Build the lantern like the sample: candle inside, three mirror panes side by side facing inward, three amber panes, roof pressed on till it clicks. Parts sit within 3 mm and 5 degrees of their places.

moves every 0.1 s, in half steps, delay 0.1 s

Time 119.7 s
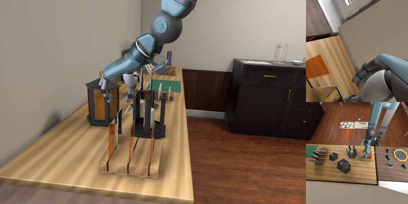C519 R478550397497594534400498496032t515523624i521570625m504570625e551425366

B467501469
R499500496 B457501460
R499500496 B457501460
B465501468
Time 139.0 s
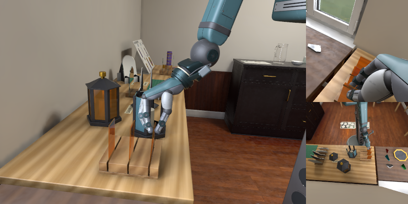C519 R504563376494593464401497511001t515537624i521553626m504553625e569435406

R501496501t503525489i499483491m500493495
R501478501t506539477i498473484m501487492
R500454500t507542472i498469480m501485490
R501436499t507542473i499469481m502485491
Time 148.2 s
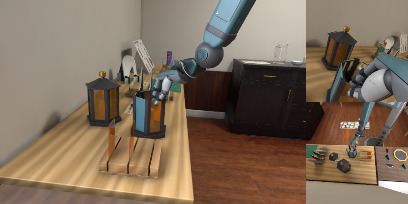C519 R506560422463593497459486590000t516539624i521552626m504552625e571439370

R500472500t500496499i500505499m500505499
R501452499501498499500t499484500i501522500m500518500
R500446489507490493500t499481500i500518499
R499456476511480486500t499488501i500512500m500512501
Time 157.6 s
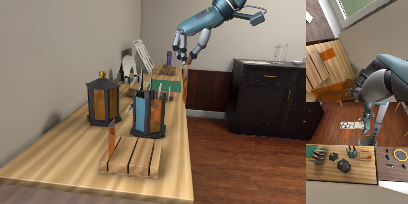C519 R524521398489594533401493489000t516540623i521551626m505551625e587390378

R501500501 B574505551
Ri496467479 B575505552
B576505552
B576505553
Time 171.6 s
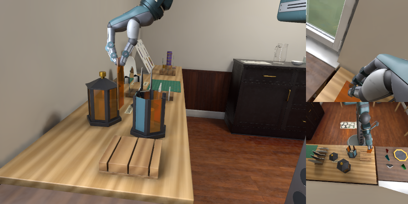C519 R483521385493595471401497514000t515542624i521553625m504553626e578411414

R583500573500508503500
R581500574501510501500
R581500574500510500500
R579500571501510501500
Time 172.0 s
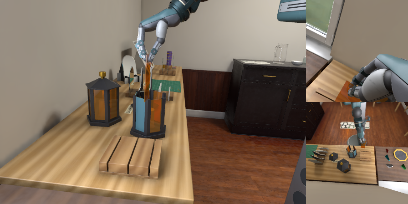C519 R501521401488595472402494520000t515542624i521553625m504553626e583400420

R573502566501510501500
R560502553500510500500
R542500540500508500500
R521500521
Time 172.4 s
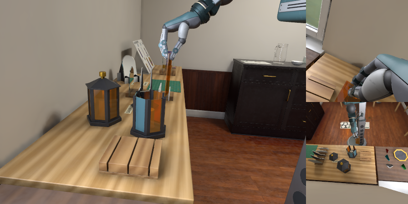C519 R516521414485595473404493528000t515542624i521553625m504553626e587393426

R507500507
hold
hold
B501500501
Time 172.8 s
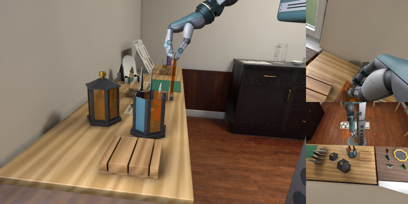C519 R518521417485595473405493529000t515542624i521553625m504553626e588392427

B509500505
B523500514
B539501523
B550501529
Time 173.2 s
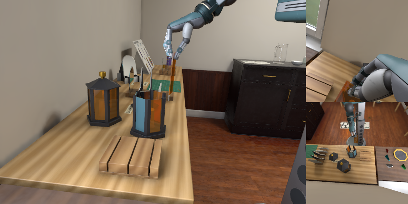C519 R518521418486595473404493526000t515542624i521553625m504553626e587392430

B556501532
B555501532
B548501530
B536501523
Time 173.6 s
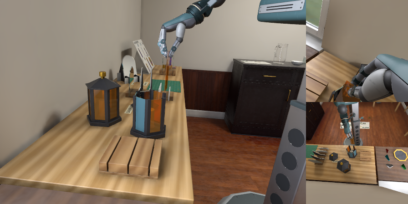C519 R514521429488595471402493517000t515542624i521553625m504553626e582392446

B521500513
hold
hold
hold
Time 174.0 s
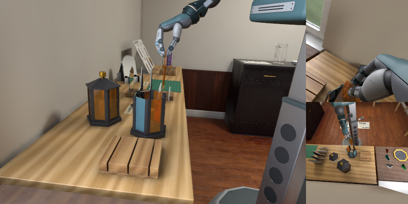C519 R513521431489595471401493514000t515542624i521553625m504553626e580392453

hold
hold
hold
hold
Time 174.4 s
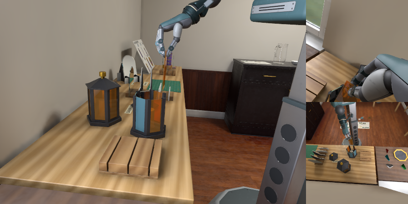C519 R513521431489595471401493514000t515542624i521553625m504553626e580392453

R503508500506494497500
R503516500511488494500
R503524500511488494500
R500526500509492497500
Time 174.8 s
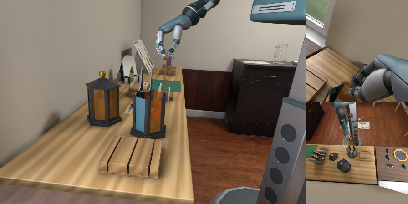C519 R513523431493597476401495509000t515542624i521553625m504553626e579393452

R501522501504496499500
R500514500
R501508496
R501504493500498500500
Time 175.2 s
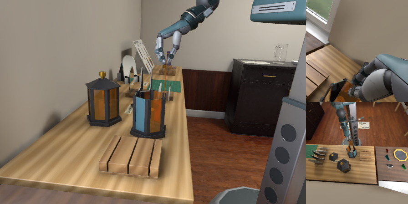C519 R513528431495597478400496506000t515542624i521553625m504553626e577396452

R501502493
R500502494
R500504497
R500506500
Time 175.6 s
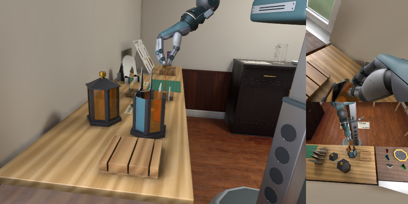C519 R513528430495597478400496505000t515542624i521553625m504552626e577397451

R501510504499502501500
R501510507497504500500
R501508507497504500500
hold
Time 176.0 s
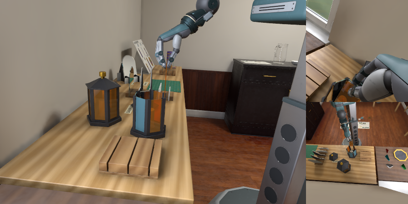C519 R513530431494597477400496507000t515542624i521553625m504553626e576398451

hold
hold
R501520501497502500500t506544471m502480488
R501544504496506501500
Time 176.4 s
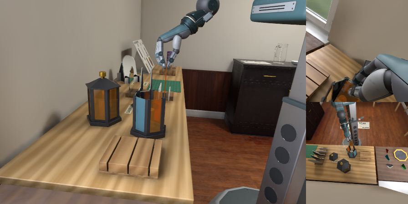C519 R513531431494597477400495507000t515542624i521553625m504553626e575399451

R501562507496506501500
R499568507496506501500
R501574504
R500576503497504500500
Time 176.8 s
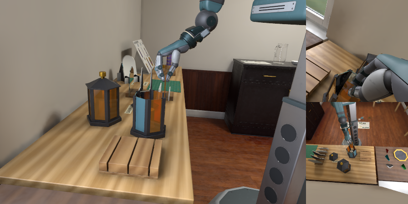C519 R514544432492596474401495512000t515542624i521553625m504553626e570409451

R500570503
R500558503
R500542500
R500530500
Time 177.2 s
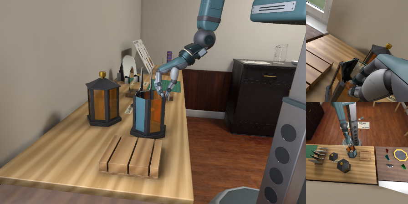C519 R514558432492596473401496513000t515542624i521552625m504553626e564422450

R499516501
hold
hold
Rt505536480i498478488m501485491
Rt501513496i499492497m500495498
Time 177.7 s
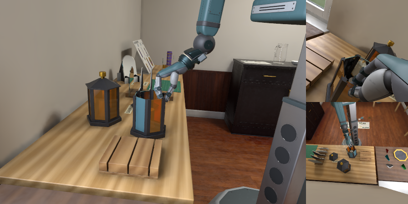C519 R514561432492596473401495513000t515541624i521553625m504553626e563426449

R500498500t500499500i500501500m500501500
R500494500t500497500i500503500m499503500
R500472500t500496499i500505499m500505499
R499450507t500484499i500518500m500518500
R494446534501506501500t500473498i500524500m500518499
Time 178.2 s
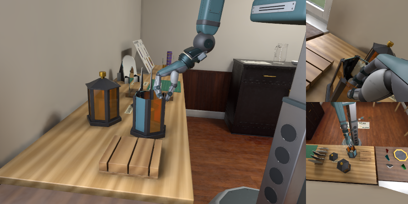C519 R514558432492596473401495513003t515538625i521556625m504556626e564424450

R487454566500514503500t500480500i500517501m500518500
R478474592500520503500t500490500m500509499
R475492606500524503500
R473502613500524503500
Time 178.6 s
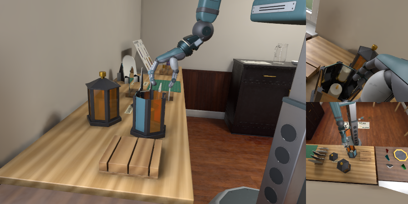C519 R511549444488596474403494522046t515515624i521577625m504576626e565416457

R473502613500524503500
R473502616501524504500
R473502616501522504500
R473502616501522504500
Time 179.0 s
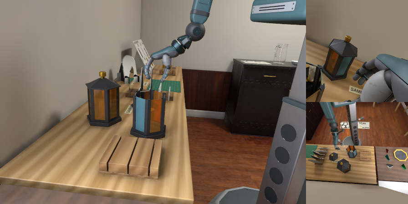C519 R505549467482595476408492538046t515516624i521577625m504577625e564417471

R475502614501522504500
R475504614501522504500
R476510607501520504500
R484536580500514503500
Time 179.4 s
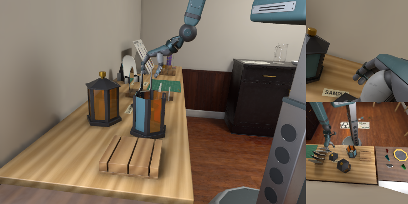C519 R499550491476595480415489552046t515516624i521577625m504577625e565421483

R492564547501508501500
R497578520
R500578508
R501570504
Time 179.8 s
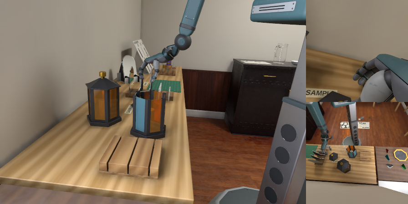C519 R496561502473595482419488558046t515516624i521577625m504577625e564433490

R503556503
R501532501
hold
hold
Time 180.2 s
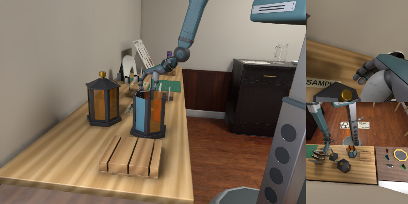C519 R496573502473595482419488558046t515516624i521577625m504577625e563444490

hold
hold
R497514497
R494530494
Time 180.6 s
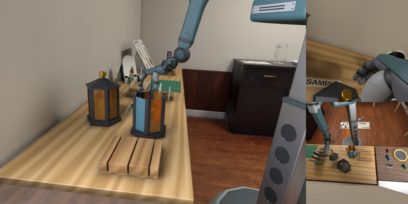C519 R496573503473595482419488558046t515516624i521577625m504577625e563445490

R494538494499500501500
R494532494
R497518497
hold
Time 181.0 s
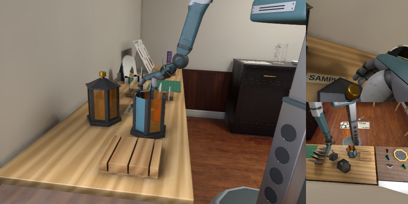C519 R495581501472594481419488558046t515516624i521577625m504577625e563452489

R500500500500500500500
hold
Rt500507500i500494500m500495500
Rt500513500i500488500m500489500
R501498501t500512500i500488500m500489500
Rt500510500i500494500m500490500
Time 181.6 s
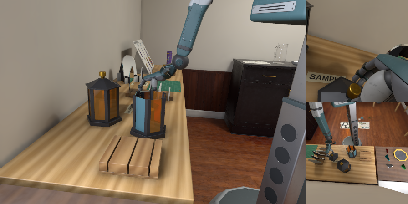C519 R495581501473594481419488558030t515524624i521569626m504570625e563453489

Rt500503500i500495500m500495500
Rt500498500i500499500m500499500
Rt502515495i499488496m500496498
Rt504531488i499479492m501491496
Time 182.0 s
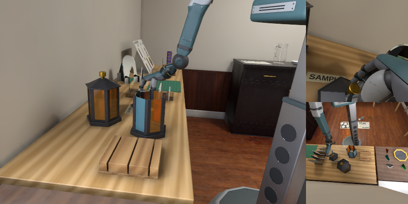C519 R495581501472594481419488558021t515528624i521564626m504564625e563452489

R500496500t503525491i499484494m501493497
R500476500t502522492
R500452500t502522492
R500428500t502520493i500485495
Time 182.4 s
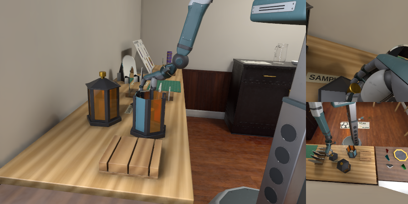C519 R495578501472594481419488558017t515531624i521563625m504563624e563448489

R500410500m500494498
R501398499t502522492
R501396499t502523491i499484494m500493497
R500396500
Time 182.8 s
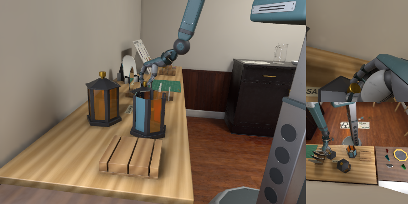C519 R495561501472594481419488558017t515531624i522562625m504564625e563433489

R500400494t502521492i498485494
R507416468499494499500
R513440436499488499500
R518466412500484500500
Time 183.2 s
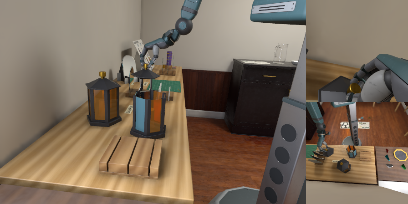C519 R496541499473594481419488557017t515531623i521562625m504563624e568414487

R519484403500482500500
R519492403500482500500t503523492
R518494407499482499500
R515494424499486499500
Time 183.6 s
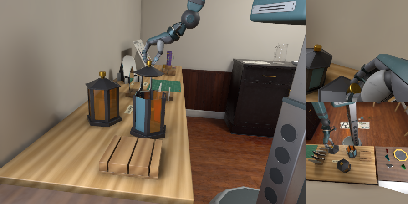C519 R500536480475594478412488546017t515531623i521562625m504563624e569408477

R510496442500490500500
R506498469500494500500
hold
hold
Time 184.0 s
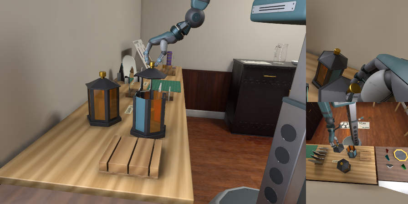C519 R502535468477594476409488539017t515531624i521562625m504563624e569406471

hold
B495500501
B483500505
B467500508
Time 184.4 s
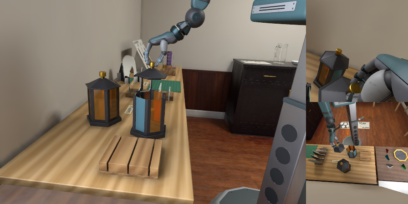C519 R502535466478594476408488539017t515531624i521562625m504563624e569406470

B457500509
B457500508
R501498501 B468500506
B484500502
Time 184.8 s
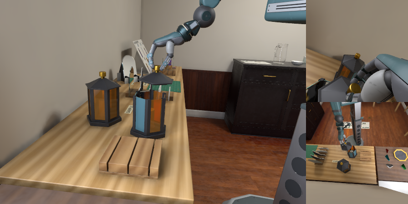C519 R507535444479595475407488535017t515531624i521562625m504563624e573406452

hold
hold
hold
hold
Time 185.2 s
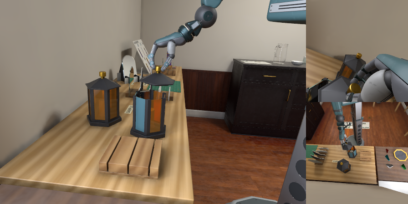C519 R507535444478594475407488536017t515531624i521562625m504563624e575406449

hold
hold
hold
hold
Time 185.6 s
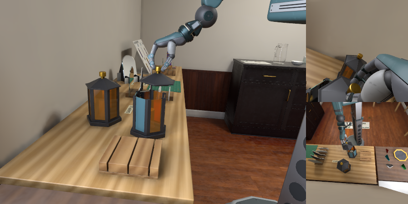C519 R507535443479594475407488535017t515531624i521562625m504563624e575406448

R487508481501496499500
R473516464500492497500
R468524456501490496500
R472530457501490496500
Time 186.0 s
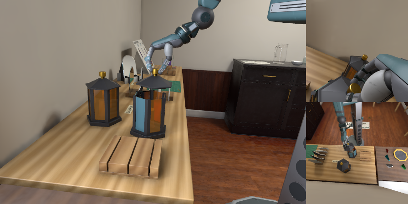C519 R504537438481595475406490532017t515531624i521562625m504563624e574408447

R483530474
R494526491
R501520499
R503516500
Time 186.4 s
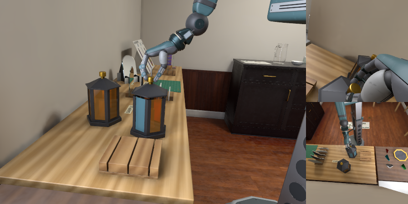C519 R501544434483595475405491529017t515531624i521562625m504563624e571415444

R500508500
hold
hold
R501504501t503520493i499487495m500495498
R501508501t502514496i500491497m500497499
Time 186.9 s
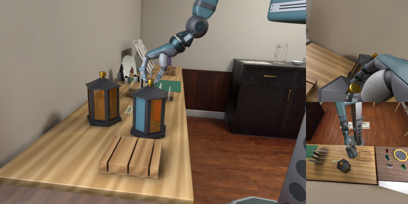C519 R501545434483595475405491529017t515530624i521562625m504563624e570416443

R501514501t501510497i500493498m500499499
R500522500t501506498i500495499m500499500
R500528500t500504499i499496499m500500501
R500532500t500502500i499497500
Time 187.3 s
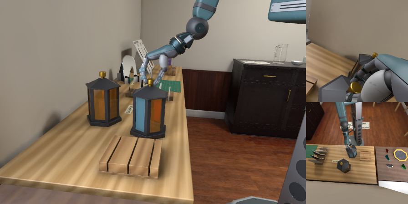C519 R501547433483595475405490529018t516530623i522563625m504564624e570417443

R501528501t499501500i499498499
R504532501i500499500m500501501
R503538500t499501500
R503542500i500499500m500501501
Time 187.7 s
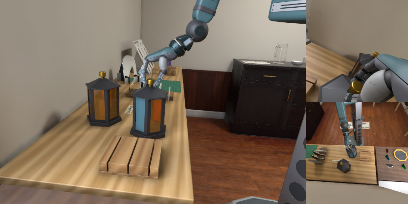C519 R501548434482595475405489528019t517529623i521563625m504564623e569420443

hold
R501542501t498500501m500501502
hold
R501540501
R501532501
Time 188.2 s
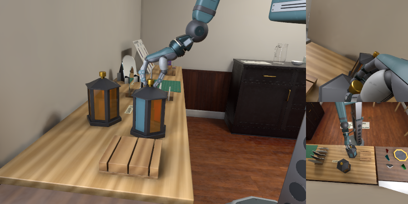C519 R501548434482595475405490528019t517529623i521563625m505564623e569420443

R503522500
R503512500i500499500
R503504500
R503498500
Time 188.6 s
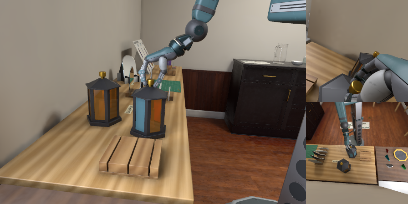C519 R501548434483595475405491528020t516528624i521563625m505564624e569419443

R503492500
Rt500501499
Rt501501500
R500498500
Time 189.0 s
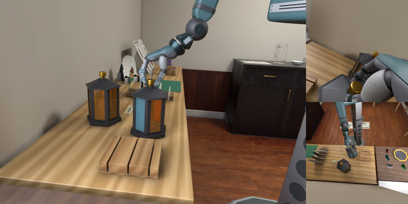C519 R501547434483595475405491529021t515528624i521564626m504565625e570418443

hold
Rt501501500
Rt500501500i500499500
R500498500t500499500i500501500m500501500
R500496500t500497500i500504500m500504500
R501492501t500495500i500506500m500506500
R507472507500502500500t500484500i500518500m500516500
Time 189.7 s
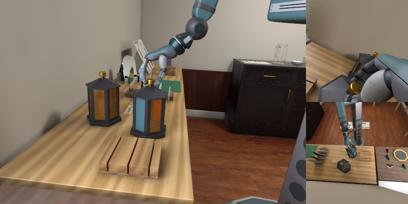C519 R501546434483595475405491529026t516526624i521566626m504568625e570418443

R511446514t500484500i500517500m500516500
R514416520500504500500
R515396521500504500500
R514388520500504500500m500501500
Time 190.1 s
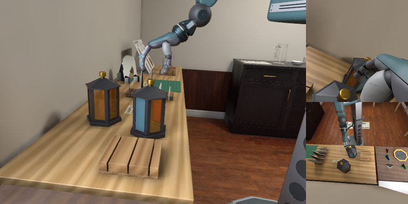C519 R503533437482595475405490531058t515510624i522584626m504584625e574408445

R511390517
R510410513500502500500
R507436510499502499500
R503466506
